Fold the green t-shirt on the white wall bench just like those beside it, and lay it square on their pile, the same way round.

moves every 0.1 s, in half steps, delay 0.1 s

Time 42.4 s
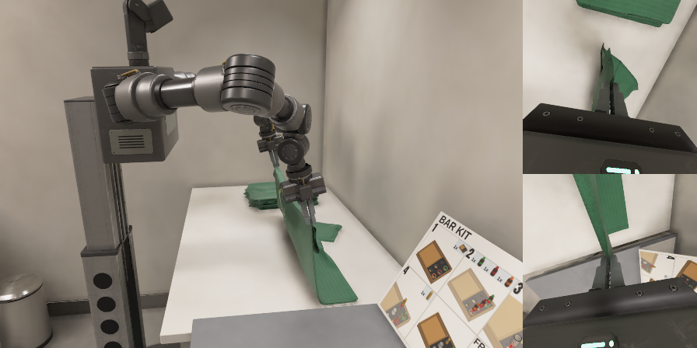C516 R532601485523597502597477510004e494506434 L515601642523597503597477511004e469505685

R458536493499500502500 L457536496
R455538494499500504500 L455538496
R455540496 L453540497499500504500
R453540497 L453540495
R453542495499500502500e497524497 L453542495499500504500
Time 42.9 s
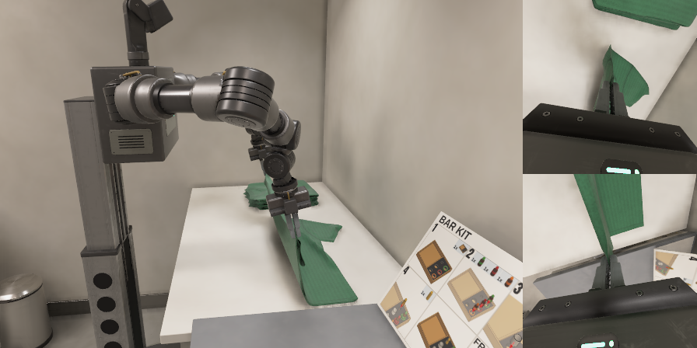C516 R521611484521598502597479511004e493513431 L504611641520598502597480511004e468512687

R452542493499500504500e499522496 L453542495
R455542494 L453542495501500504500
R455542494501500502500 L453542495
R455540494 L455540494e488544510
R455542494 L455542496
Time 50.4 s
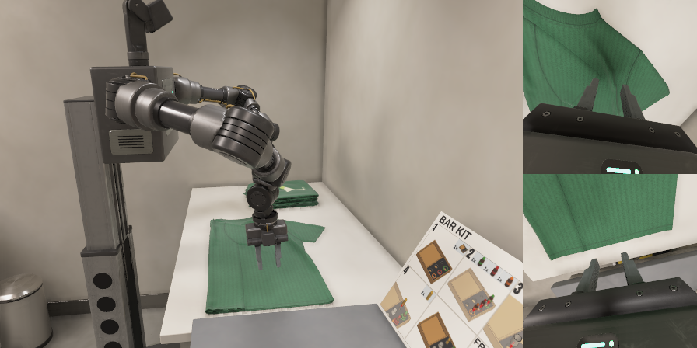C516 R508632484506600501599494511040e493529434 L510631624505600500599495511040e483528667

R567494510501500502500 L589494484
R567494508499500502500 L587496485501500502500
R567494510499500502500 L589496482499500502500
R567496510499500502500 L589496482
R567496510501500502500e525492543 L587498485501500502500
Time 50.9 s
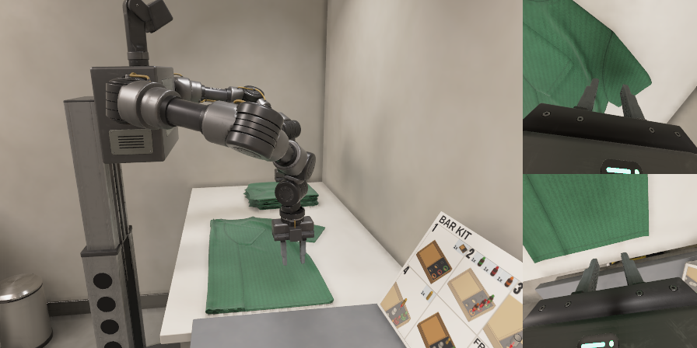C516 R525630486503600500599497511040e499527443 L533630620502600500599498511040e491529651

R563498509501500502500 L582500487
R556498507501500502500 L573498487
R547498505 L561500488500498500500
R537498506 L550500492501498502500e503530389
R528498504498500501500 L540500495500500500504
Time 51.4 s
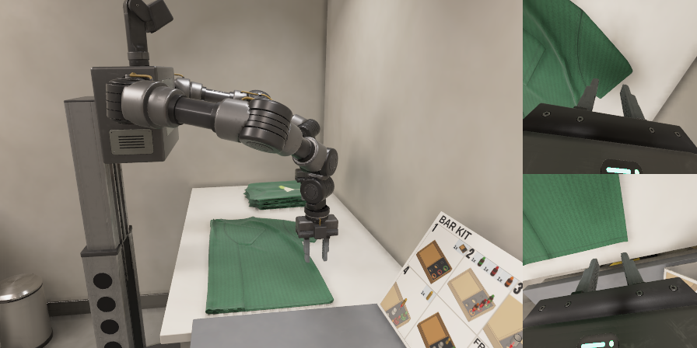C516 R540630488501600501599499511040e503527452 L552630617500600499599500511040e496535623

R521500502 L532496497
R515498502 L522498498
R507500502500500500500 L512500499e494520473
hold
R500500500
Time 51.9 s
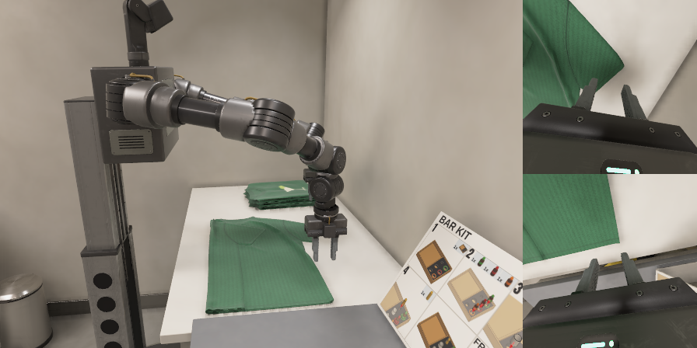C516 R544630489500600500599500511040e505527456 L558630616500600500599500511044e495541612

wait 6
R498498501
hold
hold
hold
R498504501 L500502500
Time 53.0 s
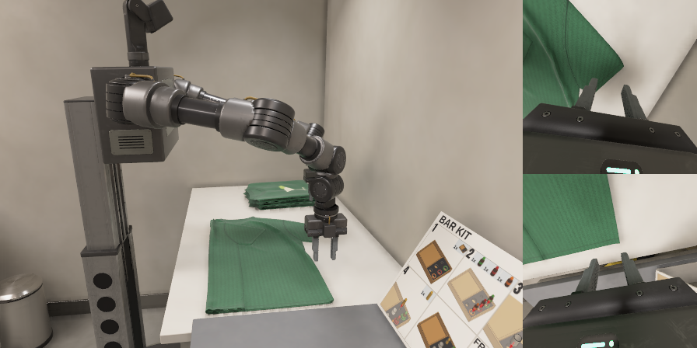C516 R544630489500600500599500511040e505527456 L558630616500600500599500511044e495541612

R498514501e500514500 L500514500e499514498
R500530500e500528500 L500530500e499530498
R500544500e501542502 L500544500e499544498
R502552499e501548502 L502550499e498550499
R500550500e501548502 L500550500e499548498
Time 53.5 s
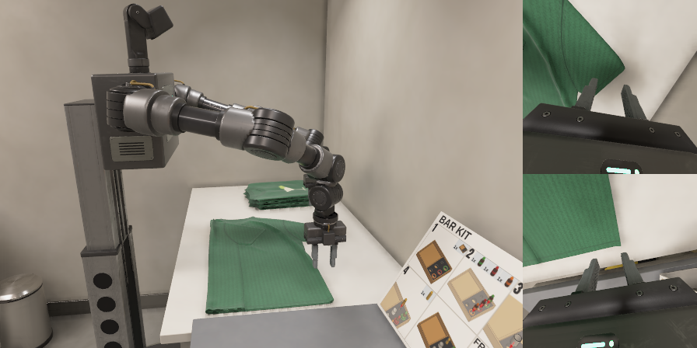C516 R544638489500600500599500511040e505535456 L558638616500600500599500511044e494549612

R500544500e500544500 L500544500e500544500
R498540501e500542500 L500540500e500542500
R500538500e500540500 L500540500e500540500
R500538500e500538500 L500538500e500538500
R500538500e500538500 L500538500e500538500
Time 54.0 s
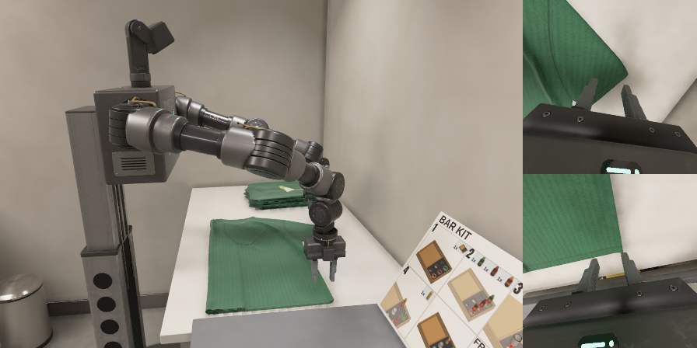C516 R544649489500600500599500511040e505546456 L558649616500600500599500511044e494560612

R498538501e500538500 L500538500e500538500
R500536500e500536500 L500536500e500536500
R500530500e499534498 L500530500e502532499
R500520500e501526496 L500520500e504524501
R500506500
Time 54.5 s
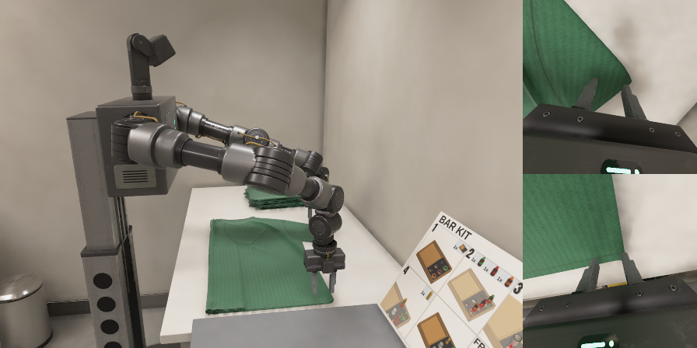C516 R544657489500600500599500511040e505553456 L558657616500600500599500511044e494568612

L498500501
hold
hold
hold
R500502500
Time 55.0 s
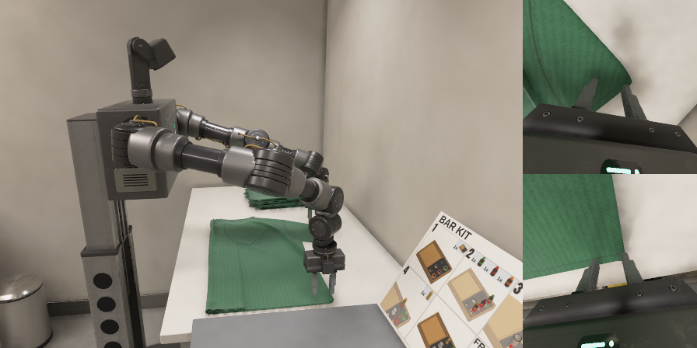C516 R544657489500600500599500511040e505555456 L558658616500600500599500511044e495569612

R500510500e500510500 L500510500e499510498
R498520501e500520500 L500520500e499522498
R498526501e500526500 L500526500e500526500
R502516499e500518500 L500518500e500518500
R502506499 L500506500e500506500
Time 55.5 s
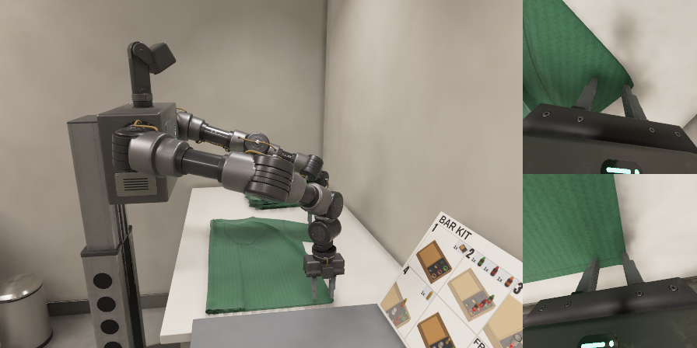C516 R544662489500600500599500511040e505559456 L558662616500600500599500511044e495573612

hold
hold
hold
hold
R500502500 L501504502
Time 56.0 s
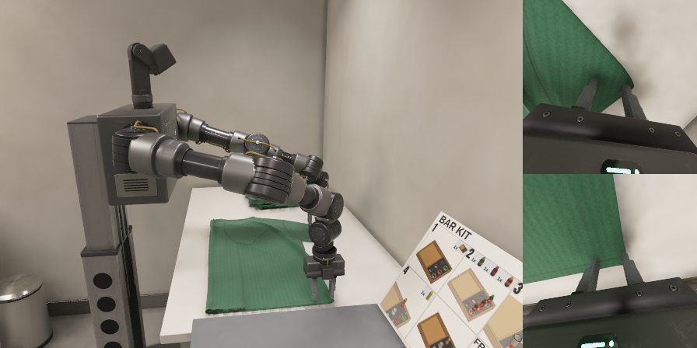C516 R544662489500600500599500511040e505559456 L558662616500600500599500511044e495573612

R498504501 L499504502e503494510
R498508501 L497506503e504492513
R498510501 L497506503e504492513
R499508498 L497508503e502498508
R499506498 L499506502e501502502
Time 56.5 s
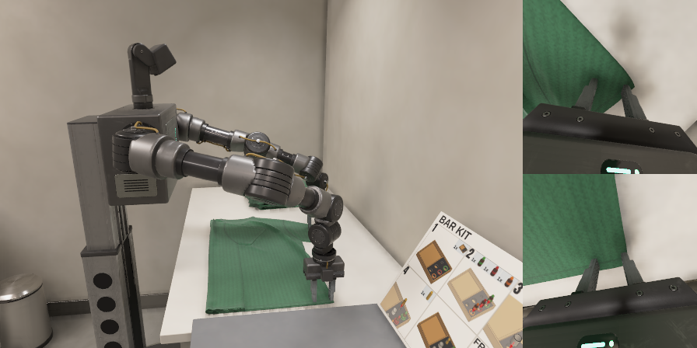C516 R544664489500600500599500511040e505560456 L557663616501600500599500511044e495572614

Le500504500
hold
L499506502
hold
hold
R500504500500500500495 L499506502501500502494
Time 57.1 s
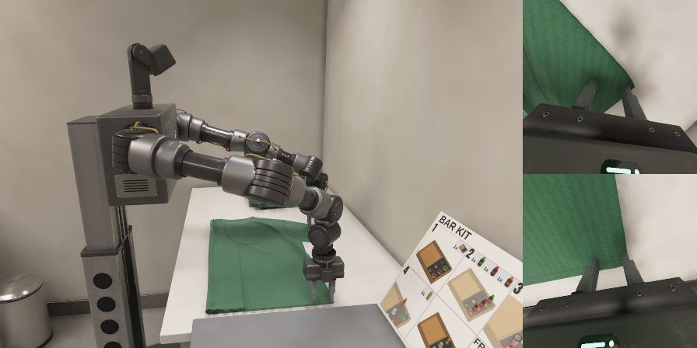C516 R544664489500600500599500511040e505560456 L557663616501600500599499511044e495572614

hold
hold
hold
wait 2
R500504500500500500496 L498506501500500500495
hold
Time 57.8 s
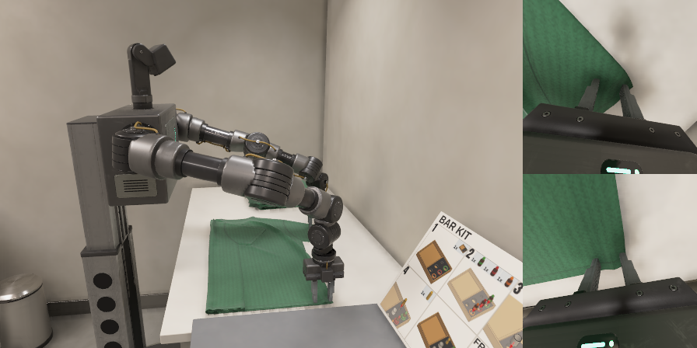C516 R544664489500600500599500511035e505560456 L557663617500600500599500511033e495572614

hold
hold
R500504500500500500495 L498506501501500502495
hold
hold
